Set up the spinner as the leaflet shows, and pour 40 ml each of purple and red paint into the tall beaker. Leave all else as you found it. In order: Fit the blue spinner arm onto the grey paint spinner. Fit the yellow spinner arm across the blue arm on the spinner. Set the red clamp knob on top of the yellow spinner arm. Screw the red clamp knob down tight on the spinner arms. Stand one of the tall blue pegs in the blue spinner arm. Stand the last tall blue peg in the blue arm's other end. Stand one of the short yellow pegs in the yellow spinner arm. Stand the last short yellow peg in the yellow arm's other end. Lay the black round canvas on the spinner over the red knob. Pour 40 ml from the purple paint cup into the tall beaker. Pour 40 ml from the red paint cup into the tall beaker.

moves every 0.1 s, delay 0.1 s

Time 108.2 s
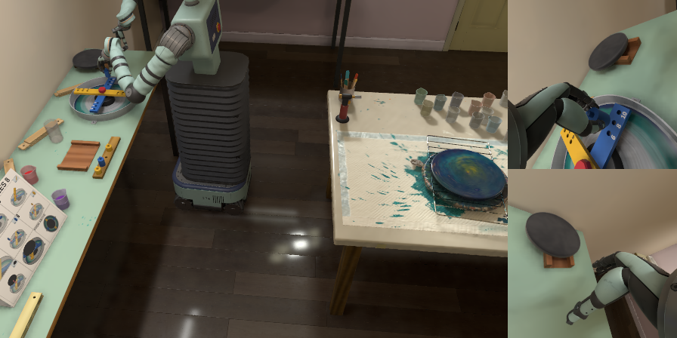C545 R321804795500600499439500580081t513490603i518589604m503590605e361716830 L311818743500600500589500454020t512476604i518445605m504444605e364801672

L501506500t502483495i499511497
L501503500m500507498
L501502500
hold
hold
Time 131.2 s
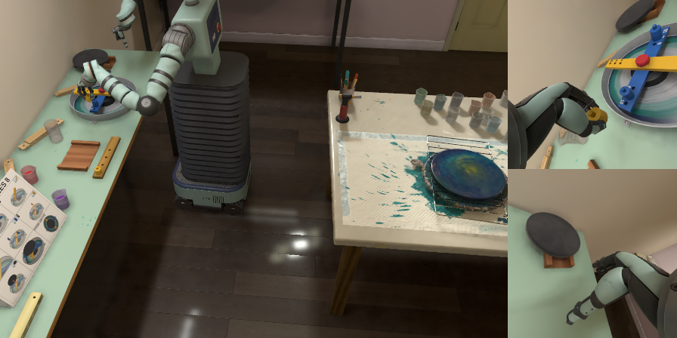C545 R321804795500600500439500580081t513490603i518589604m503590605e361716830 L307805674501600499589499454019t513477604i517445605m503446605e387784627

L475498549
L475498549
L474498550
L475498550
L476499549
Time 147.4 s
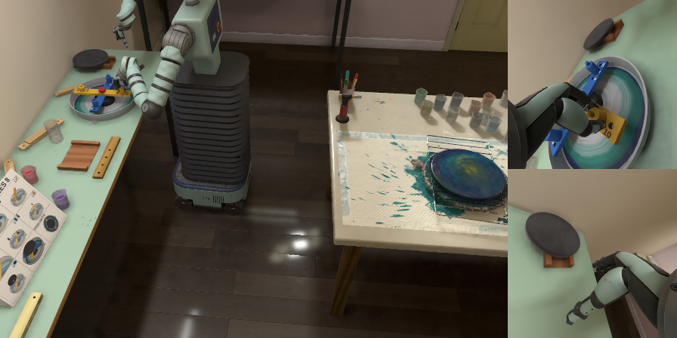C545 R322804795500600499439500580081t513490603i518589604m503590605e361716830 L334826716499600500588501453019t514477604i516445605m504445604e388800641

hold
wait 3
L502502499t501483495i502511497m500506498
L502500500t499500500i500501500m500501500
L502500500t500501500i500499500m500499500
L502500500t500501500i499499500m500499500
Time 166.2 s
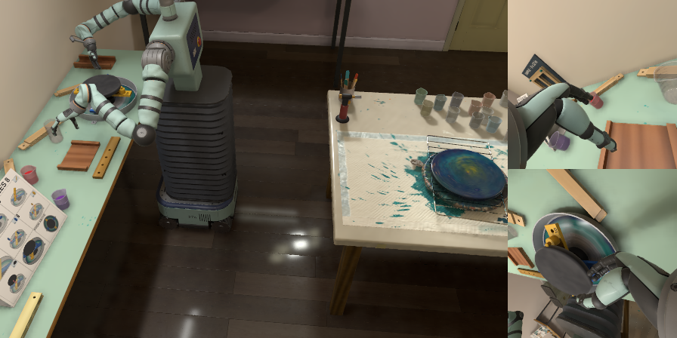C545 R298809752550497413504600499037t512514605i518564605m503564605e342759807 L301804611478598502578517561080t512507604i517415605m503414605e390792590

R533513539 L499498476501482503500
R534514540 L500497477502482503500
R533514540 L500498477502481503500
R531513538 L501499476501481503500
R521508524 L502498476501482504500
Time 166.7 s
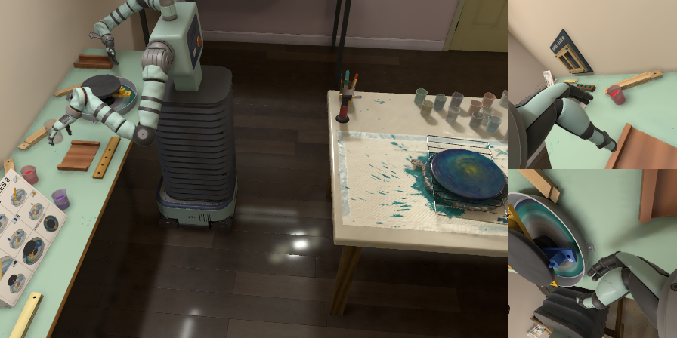C545 R315817773550496413504600498037t512514605i518564605m503564605e356758824 L300804597472596497551517584080t512507604i517415605m503414605e388796594

R510503510 L502498477502482504500
L502499478502481503500
L503499477502481503500e489506509
L504498478502482503500e490505507
R501498500 L505497479502482503500e489505510
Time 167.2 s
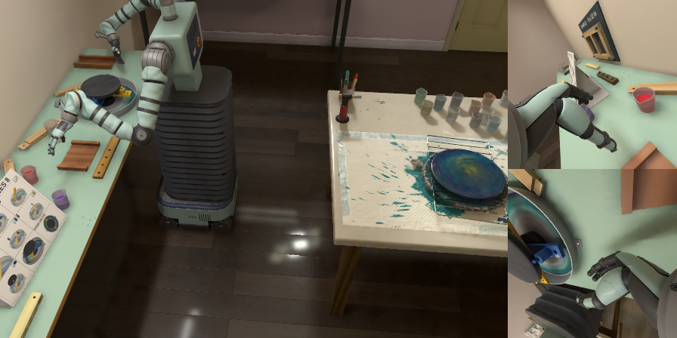C545 R319819778550496413504600498037t512514605i518564605m503564605e360758827 L300804584468594490517516597080t512507604i517415605m503414605e384801599

L506498479502481503500e488505511
L506498479502481503500
L506498480501482503500
L506498480501482503500
L507499480502482503500
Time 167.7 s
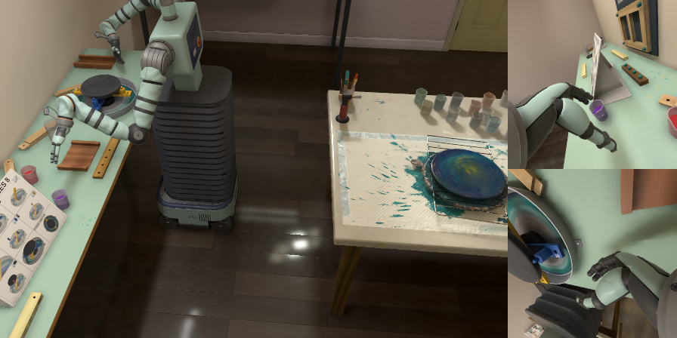C545 R319819778550496414504600498037t512514605i518564605m503564605e360758827 L303803572467593483482512598080t512507604i517415605m503414605e378804605

L508498480502482504500
L508498481502481504500
L508498481502481503500e478501516
L508498480502482503500e475500519
L507498480501482503500e476496515
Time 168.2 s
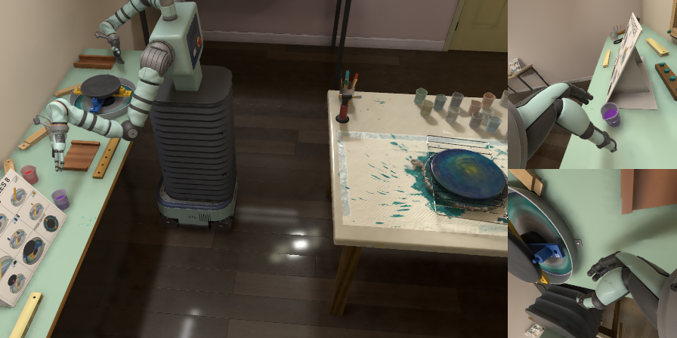C545 R319819778550496414504600498037t512514605i518564605m503564605e360758827 L307803561469592476448504585080t512507604i517415605m503414605e369805612

L507498480501481503500e477492509
L508498481502482503500e478490507
L507501482502484503500e480491506
L506506485501486502500e485492504
L504513489500489502500
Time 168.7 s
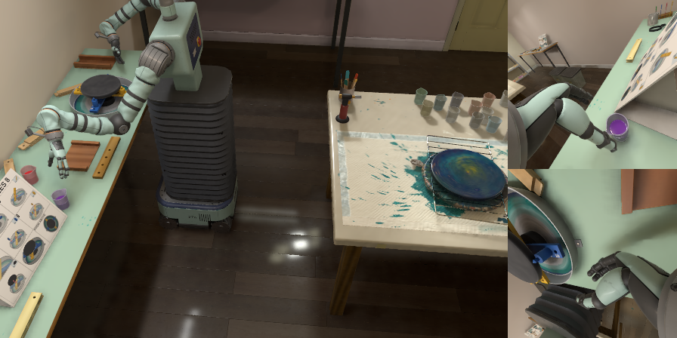C545 R319819778550496414504600498037t512514605i518564605m503564605e360758827 L311804550472592471423497564080t512507604i517415605m503414605e357801617

L503520493500493501500
L503528496
L502530499
L501520500
L501507500
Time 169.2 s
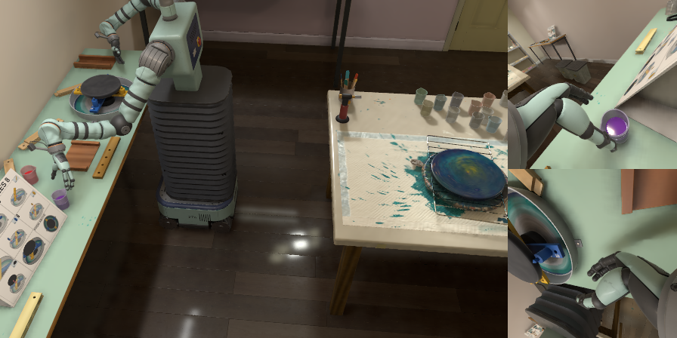C545 R319818778550496414504600498037t512514605i518564605m503564605e360758827 L312818547474591469418497557080t512507604i517415605m503414605e358802618

L501501501
hold
hold
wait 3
L501499499
hold
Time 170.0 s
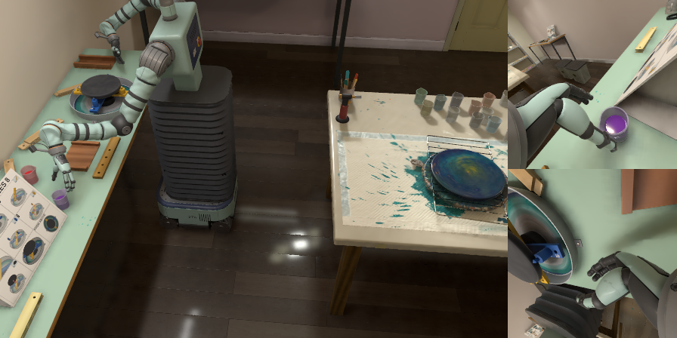C545 R319819778550496414504600498037t512514605i518564605m503564605e360758827 L311819547474591468418497557080t512507604i517415605m503414605e359803618

hold
hold
L498508497
L496518494
L495521493
L495520493500500501500t500497500i500502500m500503500e502496491
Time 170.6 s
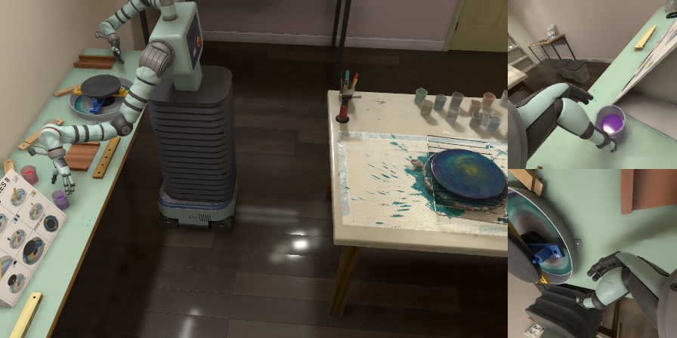C545 R319819778550496414504600498037t512514605i518564605m503564605e360758827 L310823546475591468418497557080t512507604i517415605m503414605e360802617

L496517494t500495500i500504500m500505500e502496491
L498514495i500504500
L499509497t500496500i500504500m500505500
L499505498t500496500i500504500m500505500
Lt500495500i500504500m500505500
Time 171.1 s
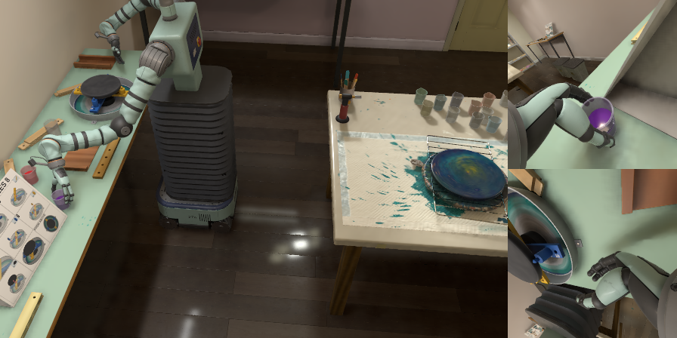C545 R319818778550496414504600498037t512514605i518564605m503564605e360758827 L308833543474591468418497557070t512501605i517419606m503419605e360801613

Lt500495500i500504500m500505500
Lt500495500i500504500m500505500
Lt500495500i500504500m500505500
Lt500496500i500504500m500505500
Lt500496500i500504500m500505500
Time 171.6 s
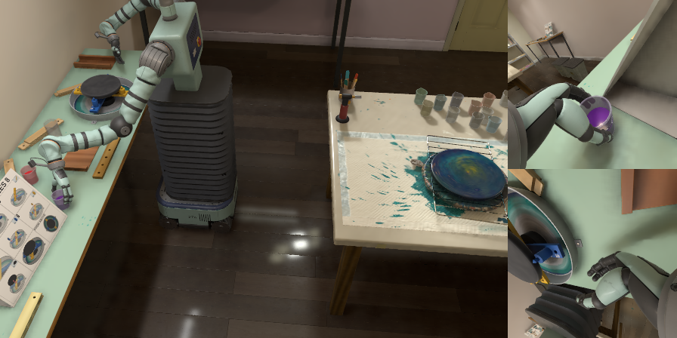C545 R319818778550496414504600498037t512514605i518564605m503564605e360758827 L308833542474591468418496557056t512495605i517426606m503427605e360801613

Lt500496500i500504500m500505500
Lt500501500i501504500m501500500
Li501504500m500499500
Lt500496500i500501500m500502500
Lt501487499i499505499m500505499
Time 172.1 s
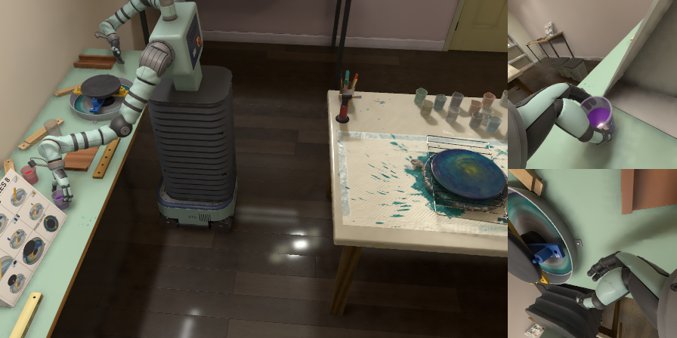C545 R319818778550496414504600498037t512514605i518564605m503564605e360758827 L308833542474591468418496557052t512494605i518431606m504429605e360801613

Lt501479498i499510499m500507499
Lt502478497i500513499m500508499
Lt501478496i500514498m500509498
hold
Lt501479497
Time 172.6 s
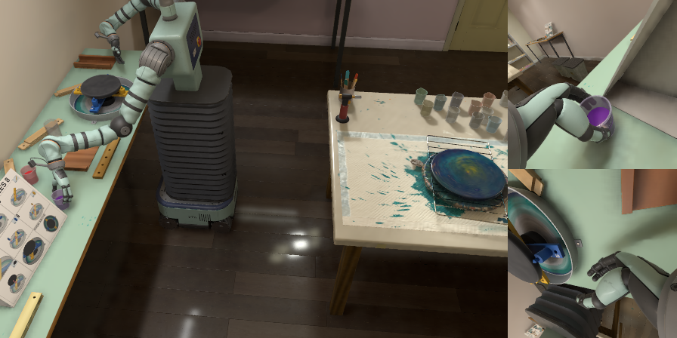C545 R319819778550496414504600498037t512514605i518564605m503564605e360758827 L308833542474591468418496557048t513491604i518431605m503431605e360801613

hold
L501497500
L501494501
L501484501
L501473500
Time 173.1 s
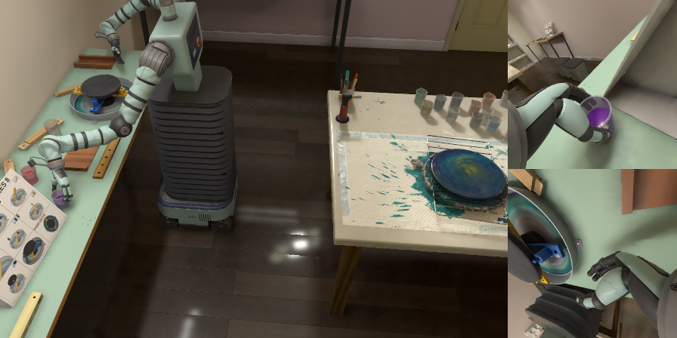C545 R319818778550496414504600498037t512514605i518564605m503564605e360758827 L308832543474591468418496557048t513492604i518432605m503431605e360801613

L501462500
L501453501
L500453503500501500500e487490500
L499458506500503500500e490491500
L496468513500507500500
